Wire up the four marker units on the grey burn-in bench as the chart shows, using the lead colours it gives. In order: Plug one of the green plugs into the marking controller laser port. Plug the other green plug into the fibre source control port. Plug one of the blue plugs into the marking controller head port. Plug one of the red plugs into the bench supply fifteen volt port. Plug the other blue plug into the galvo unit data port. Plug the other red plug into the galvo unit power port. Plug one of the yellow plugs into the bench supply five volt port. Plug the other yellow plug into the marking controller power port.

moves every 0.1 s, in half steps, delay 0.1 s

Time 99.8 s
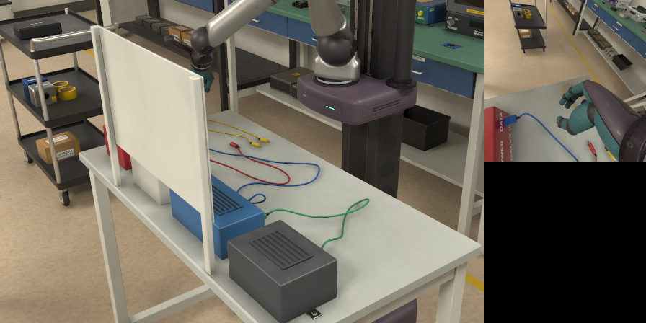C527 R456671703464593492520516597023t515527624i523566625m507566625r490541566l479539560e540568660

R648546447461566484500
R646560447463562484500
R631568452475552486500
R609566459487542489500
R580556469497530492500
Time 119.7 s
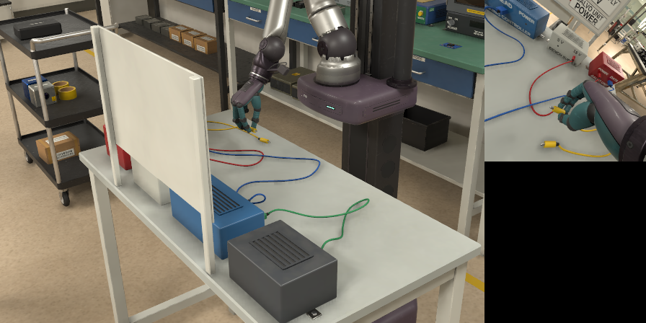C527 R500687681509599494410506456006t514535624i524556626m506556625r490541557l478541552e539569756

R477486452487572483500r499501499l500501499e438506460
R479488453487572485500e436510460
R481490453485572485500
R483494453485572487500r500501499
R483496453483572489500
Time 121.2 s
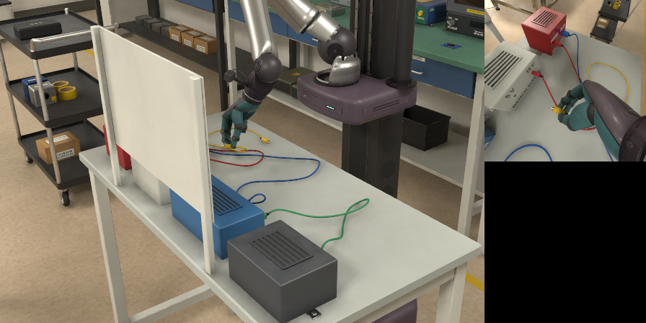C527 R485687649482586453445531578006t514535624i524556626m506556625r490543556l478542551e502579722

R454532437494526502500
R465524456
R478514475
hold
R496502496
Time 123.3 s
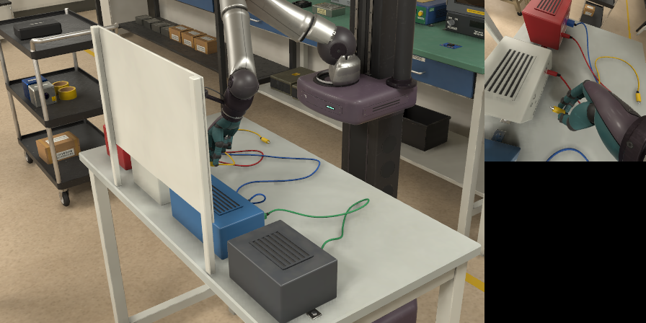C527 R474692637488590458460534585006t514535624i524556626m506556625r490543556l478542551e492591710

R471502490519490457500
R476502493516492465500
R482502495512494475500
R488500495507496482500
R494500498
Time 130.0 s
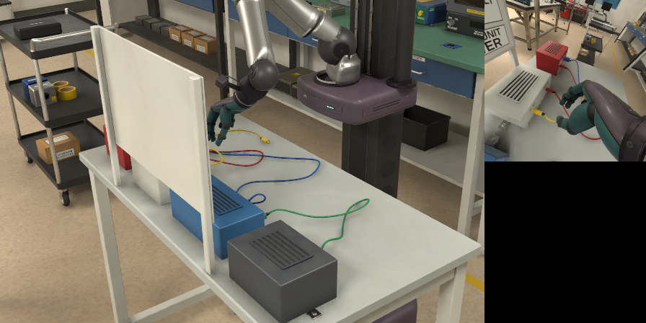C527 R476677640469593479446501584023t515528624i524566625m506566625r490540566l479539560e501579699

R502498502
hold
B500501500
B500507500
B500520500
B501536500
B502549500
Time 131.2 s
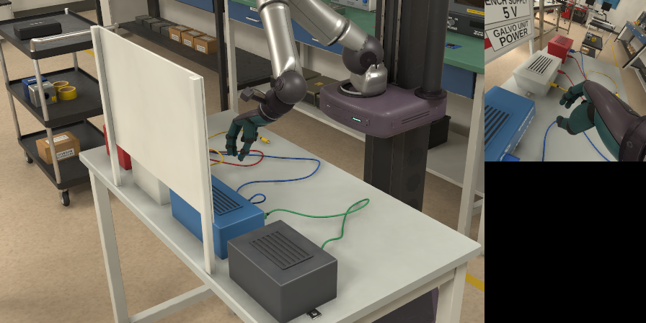C527 R493677612469593479446500584023t515528624i524566625m506566625r490540566l479539560e518579672

B501543500
B501529500
B500514500
hold
hold
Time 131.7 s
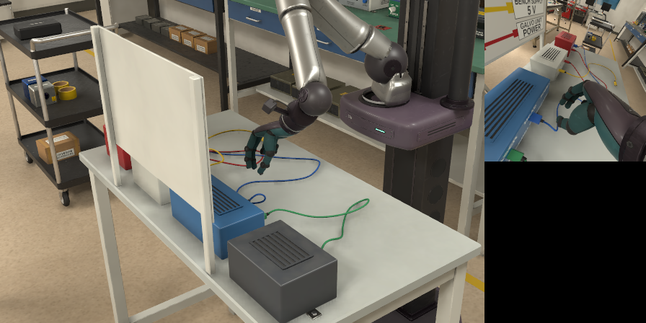C527 R503677595469593480446500584023t515528624i524566625m506566625r490540566l479539560e528579656

hold
hold
hold
hold
hold
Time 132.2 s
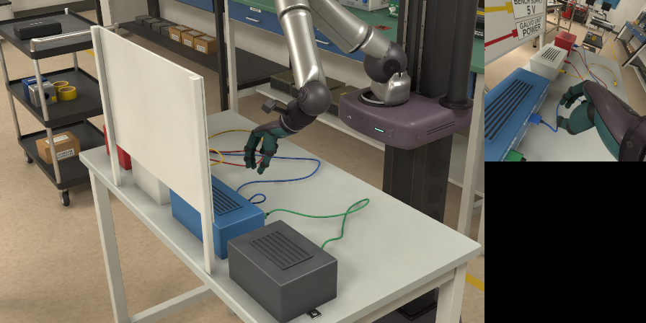C527 R503677596469593479446500584023t515528624i524566625m506566625r490540566l479539560e528579656

R503498552506476500500
R506500605512454503500
R507500653516434503500
R512502669518426503500e601428654
R512502669520424503500e631424644
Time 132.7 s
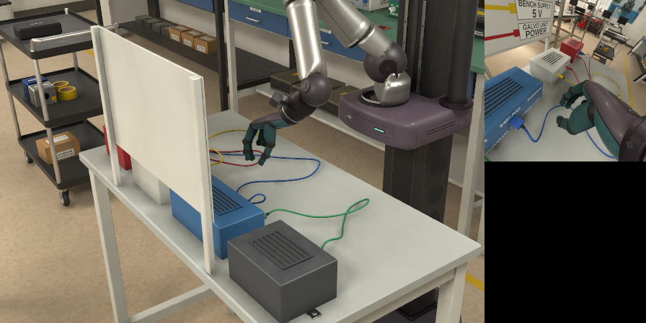C527 R503677611473594478428495569023t515528624i524566625m506566625r490540566l479539560e533573667

R512504665520424503500e664416600
R514506655518430503500e668422563
R517508643518438501500e649444551
R518510633516442501500
R514510627516446501500
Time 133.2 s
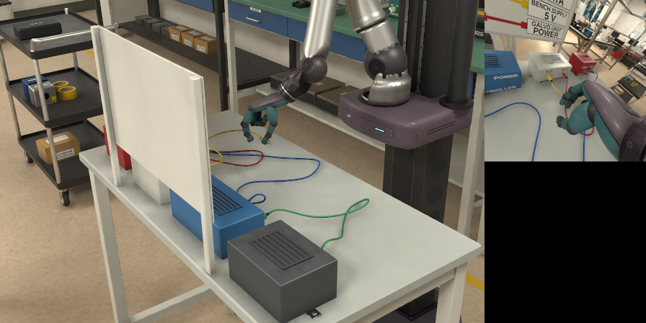C527 R505678641481596478404487526023t515528624i524566625m506566625r490540566l479539560e562558687

R510508623514446501500e594516600
R509508609512452501500e582522593
R507506587510464503500e566524574
R506506564508474502500
R503504546506480502500
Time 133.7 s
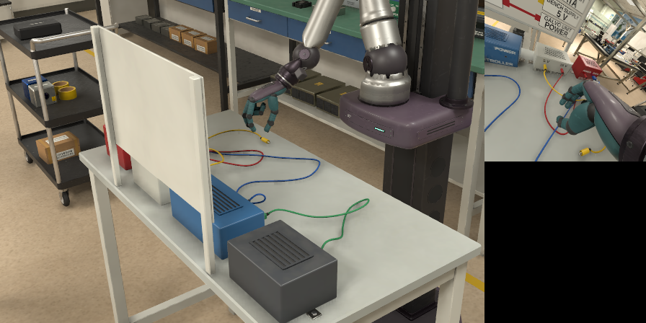C527 R507679663488597481401486493023t515528624i524566625m506566625r490540566l479539560e580560705

R502504540506482502500e526512528
R502504540504484502500e516500507
R504504540504484500500e507492488
R502504540504484500500e503490486
R504506540506482500500e501492486
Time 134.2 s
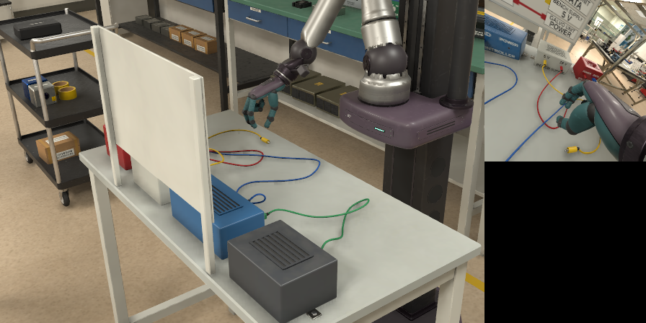C527 R508680671488598483403485480023t515528624i524566625m506566625r490540566l479539560e585562710

R503508546506480500500e500496494
R505510552506476500500e498500500
R506512561508474500500e490500497
R506514562508474498500e479496491
R508514565508472498500e469496484
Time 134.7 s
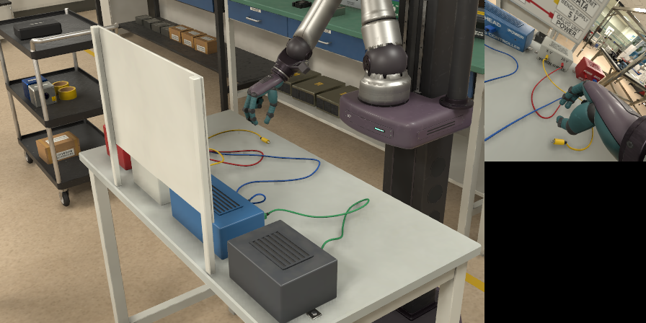C527 R508682682490598486407485466023t515528624i524566625m506566625r490540566l479539560e585562709

R508518571508470498500e459500487
R507524579508468500500e452508495
R508526571506472500500e454512503
R505522556506480500500e461512508
R504514532e476508505
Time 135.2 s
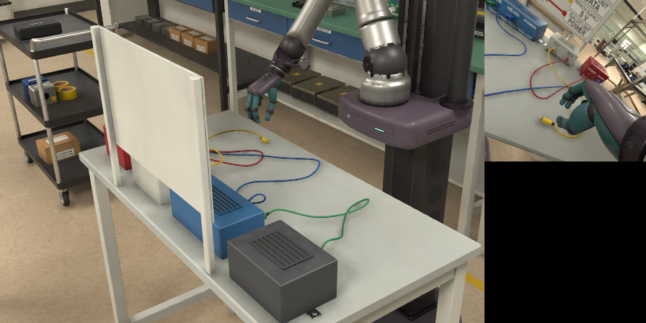C527 R510686696492599488416487448023t515528624i524566625m506566625r490540566l479539560e577562707

hold
hold
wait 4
R500500498
R500500496
hold
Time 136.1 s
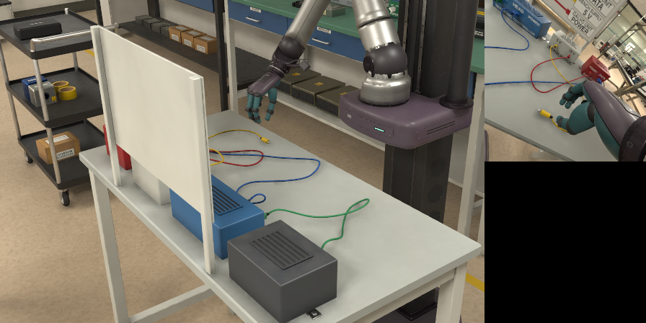C527 R510688699493599490417488445023t515528624i524566625m506566625r490540566l479539560e574563708

hold
hold
R502516492506498496500e482502495
R503532486510496493500e466506492
R503554480515496489500
R501564480515498489500
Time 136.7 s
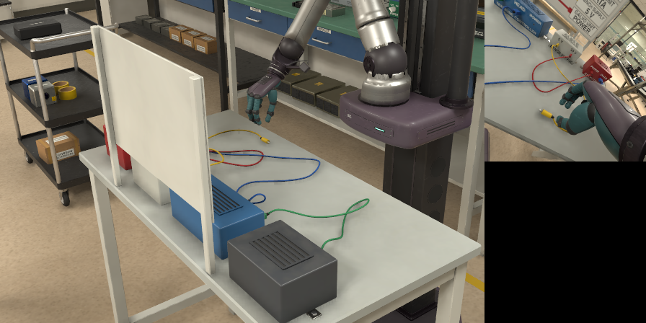C527 R510690698494599492418491444023t515528624i524566625m506566625r490540566l479539560e572563707

R503564484513498491500
R503556488508498495500
R502542494
R502528496
hold
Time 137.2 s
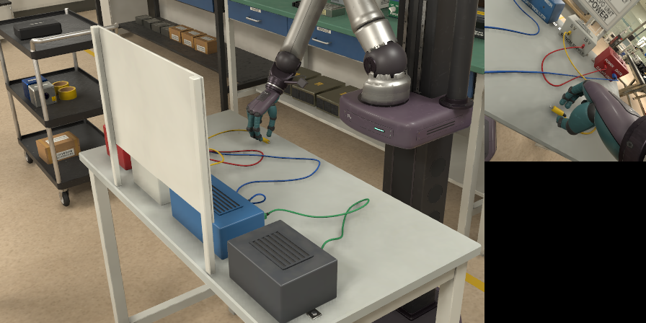C527 R510701695500600499418500442023t515528624i524566625m506566625r490540566l479539560e565569712

hold
R500502500
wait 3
R500502504t500500501
R500502506
R500502506
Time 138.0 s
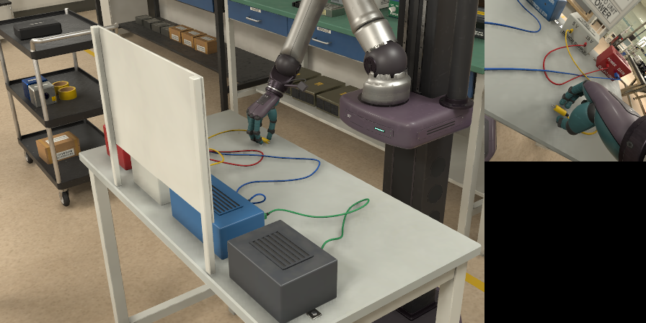C527 R510703695500600500418500442023t515528624i524566625m506566625r490540566l479539560e565570714

hold
Rt498498500
hold
Rt497498500
R500502502t497497500
Rt498504500i500496500m500495500
hold
Ri500496500m500495500
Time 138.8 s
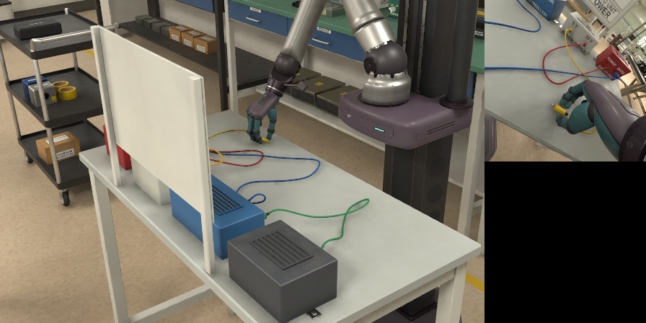C527 R510703696500600499418500442022t516529624i524565625m506566625r490540566l479539560e564570713

Rt499505500i500496500m500495500
Rt499505500i500496500m500495500
Rt499505500i500495500m500495500
Rt499507499i500495500m500495500
Rt499503499i500495500m500495500
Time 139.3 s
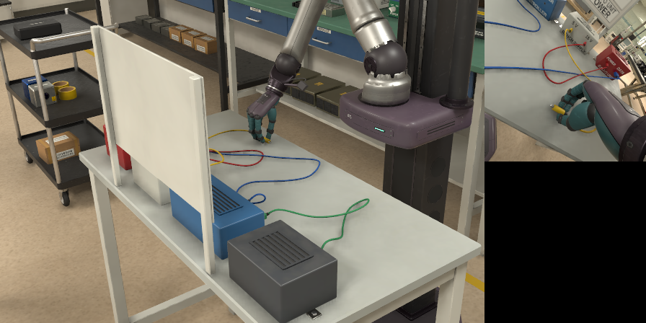C527 R511703696500600500418500442010t516532625i524558625m506557625r490540566l479539560e565570713

Rt499507498i499498499m500498499
Rt500515495i499496498m499496497r500500498l500500498
Rt501522493i498493497m499494496r500500497l501500497
Rt501522493i498492497m499492496r500500497
R498498500i498491497m500492496r500500497l501501497
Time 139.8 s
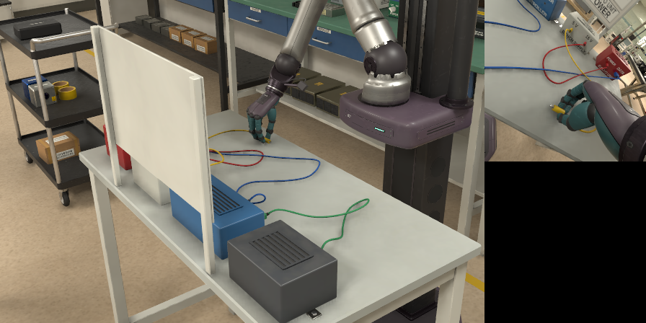C527 R511703696500600500418500442007t516534625i524557625m506555625r490540564l479539558e564570713

R498490498t501521493m500491496r500500497
R498472496500504502500r500500497l500500498
R501450490500508504500i498490496r500500497l500500498e530464466
R501436478497516510500
R500434462495526516500t501518494i499491497m499492496r500501497l500501498
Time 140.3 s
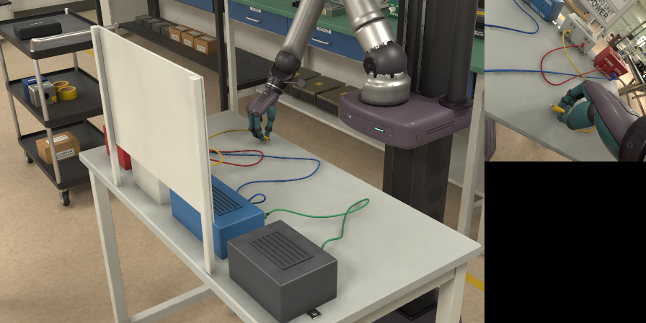C527 R510701696500600500418500443006t516536625i523557626m507555626r490540560l479540555e566568711

R501438450493536520500t500515495i499492498m499493497l500501498e564466474
R502450442493540522500l500501498e540468462
R502466440491540519500i498492497r500501499e505472448
R502478442493540520500t501517494i498491496m500491496l500501499e476476438
R500486442491542519500t501519493i498490496r499502499e452482431
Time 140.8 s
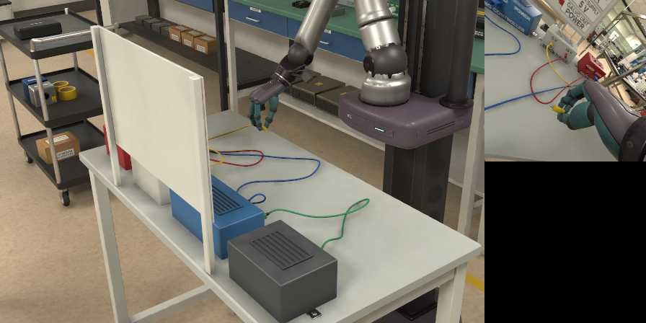C527 R510688686487599497408487463006t516535625i524557626m506556626r490541557l478541552e575560703

R498486436491550521500e435486422
R496488428489558521500m499490495e419494413
R495488420487564519500t502521492i498489496m498489495e416500405
R497490416483566513500e420506405
R497492414480568507500e434508406
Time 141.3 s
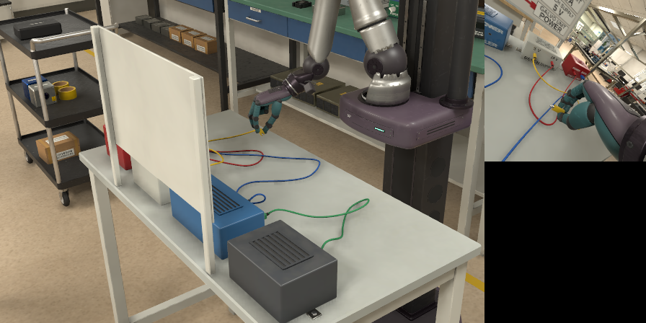C527 R508685672472596495404472497006t516536625i524557626m507556626r490543556l478542551e563558688

R498494410474568502500e447508411
R496498408468568498500
R496500406464566494500
R496502406459562487500
R496502408455560485500
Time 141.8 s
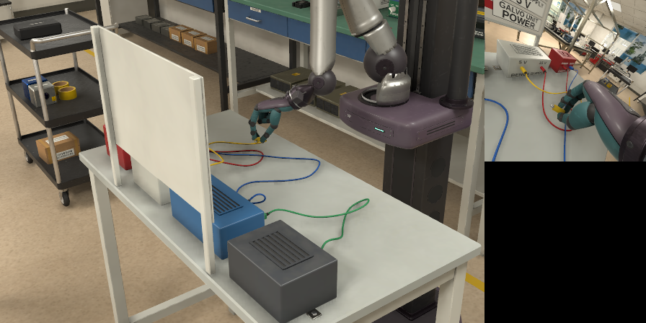C527 R506684654467594493414473544005t516536625i524557626m506555626r490543556l478542551e553559671

R496504410451556481500
R495506412449552481500
R492510409445548479500
R486514405445544479500
R474522394447538481500e450532503
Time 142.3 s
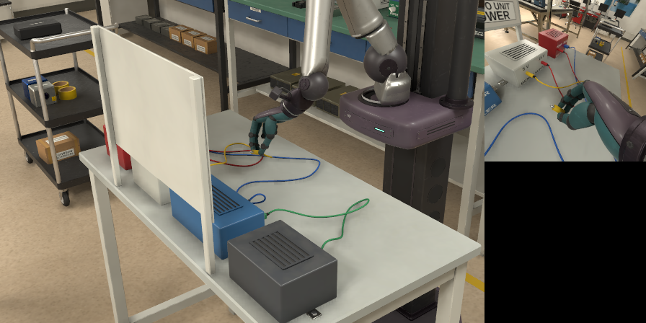C527 R505685637471593476434499575005t516536625i524557626m506555626r490543556l478542551e552559665

R467530386455532483500
R463532391467524488500
R464530408479516491500
R472524432
R481516457
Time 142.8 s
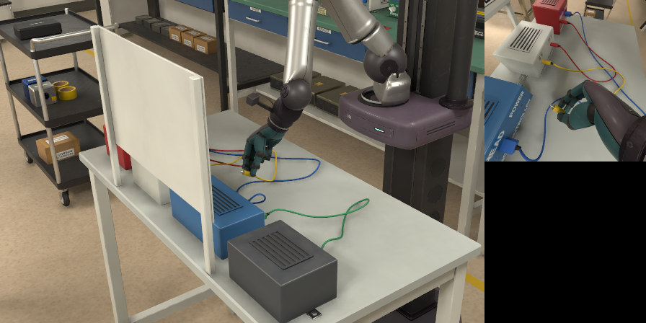C527 R499690613473585454456532584005t516536625i524557626m506555626r490543556l478542551e540567663

R489510477
hold
hold
hold
hold
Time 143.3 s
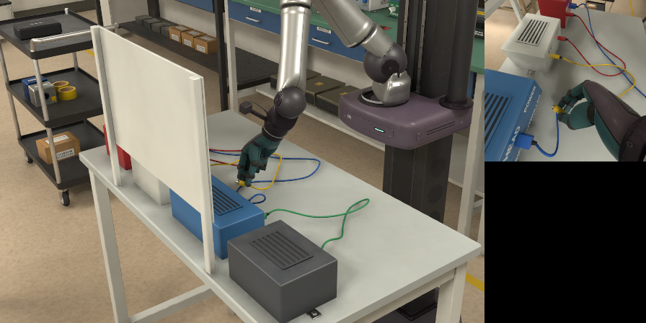C527 R496693607474584453458534584005t516536625i524557626m506555626r490543556l478542551e535571660

hold
R502498502
R502498504
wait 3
R492498500505496490500
R484498497511490479500
R474498494518486467500
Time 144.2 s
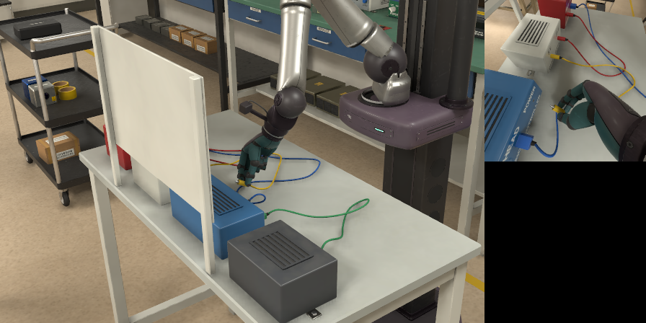C527 R496693607474585453458534584005t516536625i524557626m506555626r490543556l478542551e535571661

R470498492521482459500
R466498492523480453500
R467498490523478451500
R473500490521480455500
R476500493518482463500
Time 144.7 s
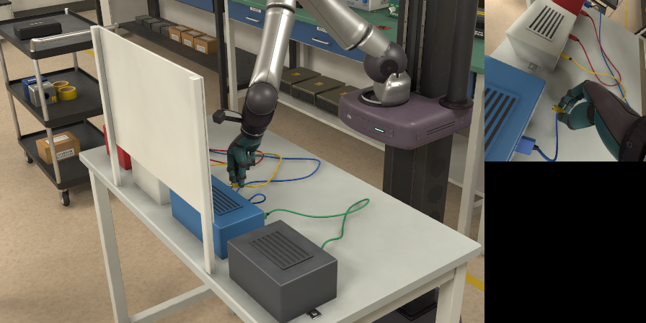C527 R491693606503593464457533584005t516536625i524557626m506555626r490543556l478542551e529578664

R484500495514486473500
R490500497509492483500
R496500500505496490500
hold
hold
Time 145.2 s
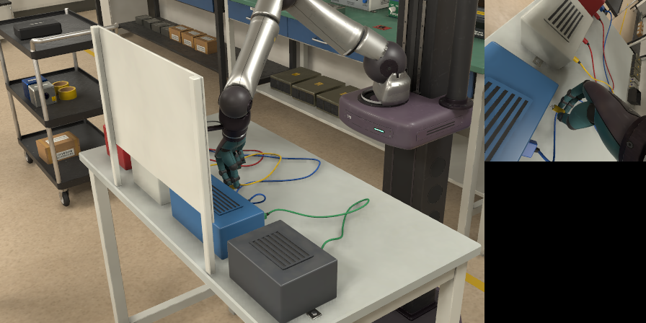C527 R488693605524594474456534583005t516536625i524557626m506555626r490543556l478542551e523585663

hold
R494500496
R487498491502500498500
R485498489
R487498491
R490498493500500500500
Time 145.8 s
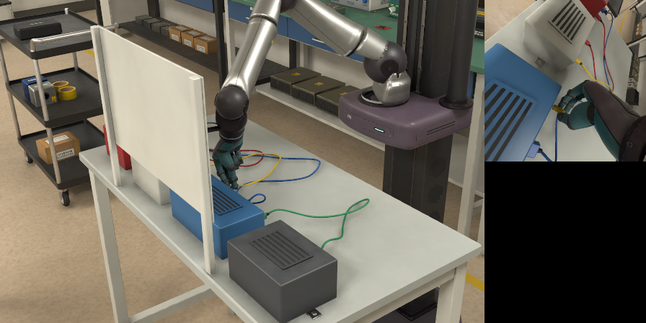C527 R487693604525594475457534584005t516536625i524557626m506555626r490543556l478542551e522587662

R490498495
R490500493
R490500493
R492500496
Rt501511495
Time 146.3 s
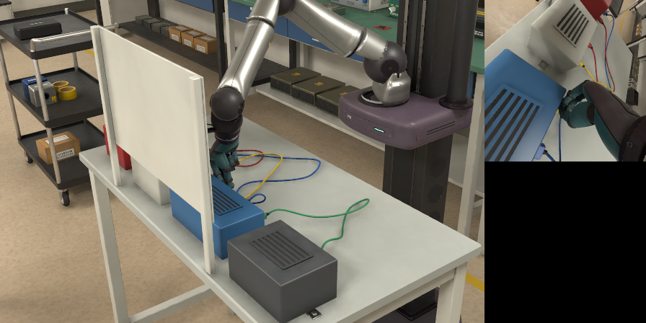C527 R484693603525594475457534584000t516545622i523552624m505549623r490543556l478542551e521588660

hold
hold
hold
R510494505501494510500t501511496i499494498m500496498
R519490509501488520500t501504498i500498499m500501499r500499502l500499501
R531488514504482534500t500492501i500507500m501510501r500498507l501499503
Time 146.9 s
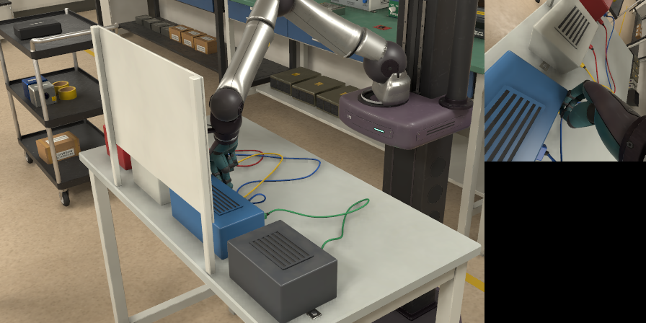C527 R484693603523594476455533583000t516545622i523553625m505550624r490543556l478542551e521588660

R535486516503476546500t499483502i501513501m501515502r500498506l501498507
R537488516505474554500i500512501m501513502l501498506
R535488516505472556500i500507501r500500502
R533490516507472557500r500500502l500499502e544456465
R529492514507472555500m500501500r500500502
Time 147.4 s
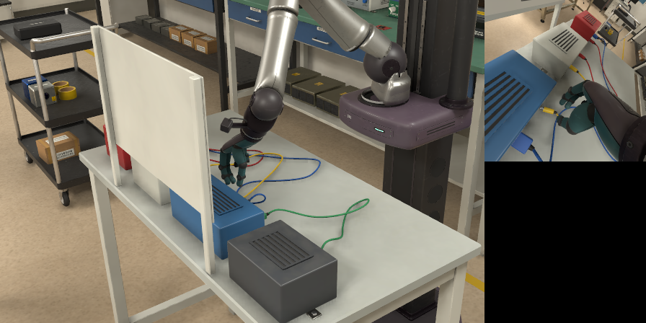C527 R489691606496598481434512575022t515529624i524566626m506565625r490540563l479539558e530577657

R525494512505474550500r500500502l500500501
R520496507503478542500r500500502
R516498505502484532500
R510498505501488522500
hold
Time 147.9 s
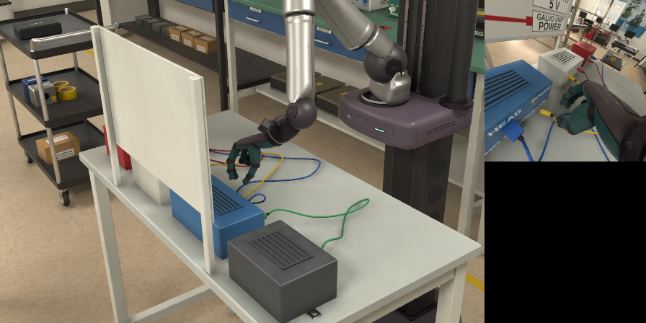C527 R492690607471594481424489564023t515528624i524566626m506566625r490540566l478539559e535573650

R504498502
hold
hold
hold
R490506495509500487500
R479516487518502471500
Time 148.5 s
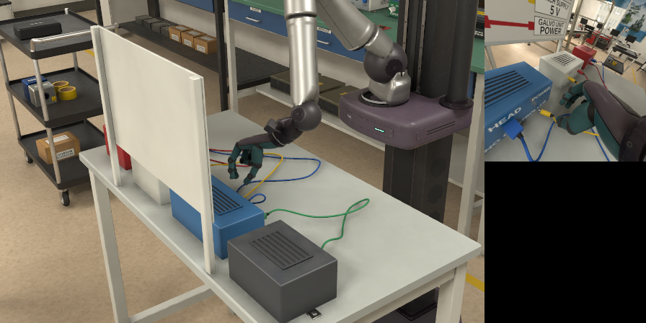C527 R493690608467592480423485562023t515528624i524566626m506566625r490540566l478539559e535573649

R463534476527502456500
R460548471529502448500
R466556474525502455500
R477554483518502467500
R489544491511500481500
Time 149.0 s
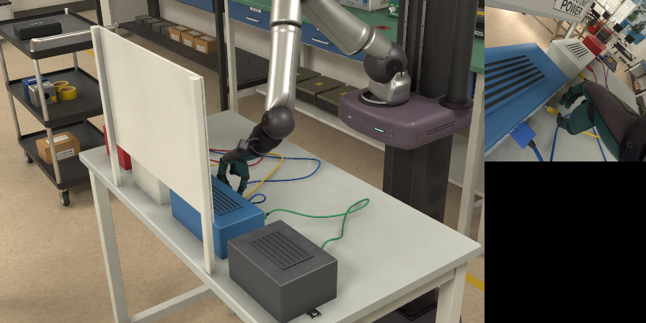C527 R487698604494600497421497561023t515528624i524566626m506566625r490540566l478539559e529580647

R496530498
R500516500
R500508502
R500502502
hold
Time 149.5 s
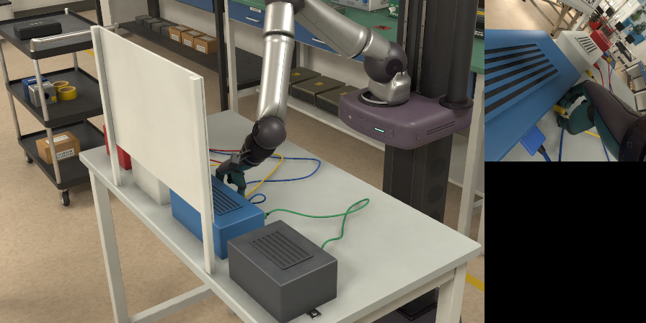C527 R486703603500600501421499561023t515528624i523566626m506566625r490540566l478539559e525586645

hold
Rt500504500i500495500m500495500
hold
Rt500504500i500494500m500495500
Rt500504501i500494500m500495500
Ri500494500m500495500
Rt500505500i500493499m500495500
